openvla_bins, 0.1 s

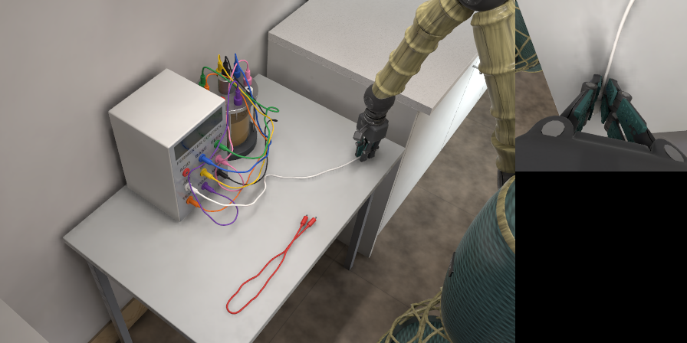R 338 -60 1715, -2 64 76, -50 -67 55, 12. Base. Camera 1283, 2 -65 -76

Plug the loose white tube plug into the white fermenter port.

127 122 121 126 127 128 0 128 128 128
